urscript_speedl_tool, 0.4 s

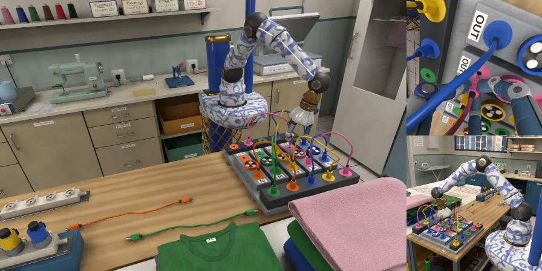R 332 517 867, -24 96 13, 11 16 -98, 9, tips 0 -13 143, 11 7 143, -10 7 142. Base. Camera 612, -3 48 88, 100 7 0

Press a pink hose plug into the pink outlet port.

speedl(in_tool([0.002, 0.000, 0.016, -0.01, 0.01, 0.00]), a=5)
rq_move(209)
set_thumb([0.000, 0.000, 0.000])
set_index([0.000, 0.000, 0.000])
set_middle([0.000, 0.000, 0.000])
set_base([0.000, 0.000, 0.000])
